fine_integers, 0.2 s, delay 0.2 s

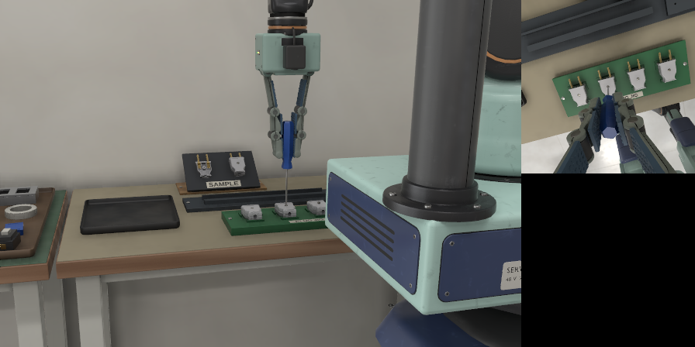R 423 111 986, -1 -1 -100, -3 -100 1, 17. Base. Camera -486 393 1179, 94 -24 -25, -25 -97 1
42294,11073,98632,31317,-434,-187,1673,0,0,0

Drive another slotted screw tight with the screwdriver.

42170,10643,98528,27518,-15055,-113,0,2,-4,-1
